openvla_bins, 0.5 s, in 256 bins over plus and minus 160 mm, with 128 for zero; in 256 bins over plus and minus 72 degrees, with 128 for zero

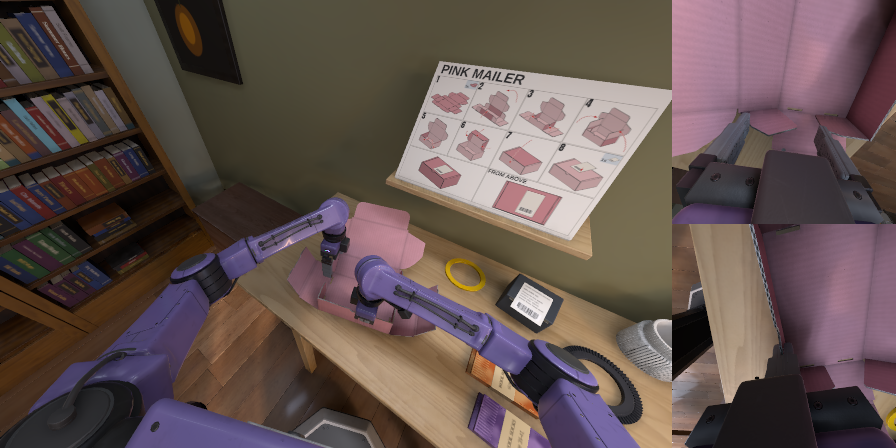R 83 261 651, -1 71 71, 34 -66 66, 3. L -8 122 757, -1 73 69, -35 64 -68, 93. Base. Camera 707, 0 -70 -71

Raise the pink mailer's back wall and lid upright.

128 128 128 128 128 128 2 117 149 107 128 128 128 249 128 128 128
